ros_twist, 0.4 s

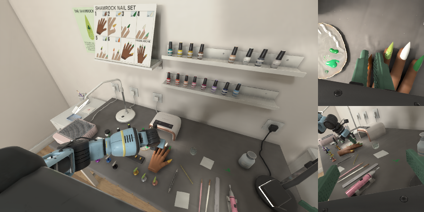R 345 -383 162, 57 82 -7, 82 -57 -9, 110. L 538 186 27, 43 4 -90, 4 -100 -2, 11. Base. Head 19 38. Camera 112 28 693, 75 26 -61, 32 -95 0

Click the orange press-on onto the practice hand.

right_twist: {linear: {x: 0.000, y: 0.000, z: 0.000}, angular: {x: 0.00, y: 0.00, z: 0.00}}
right_gripper: {position: 0.110}
left_twist: {linear: {x: -0.008, y: 0.000, z: 0.024}, angular: {x: -0.05, y: -0.02, z: 0.05}}
left_gripper: {position: 0.017}
cmd_vel: {linear: {x: 0.000, y: 0.000}, angular: {z: 0.000}}
head: {pan: 0.00, tilt: 0.00}
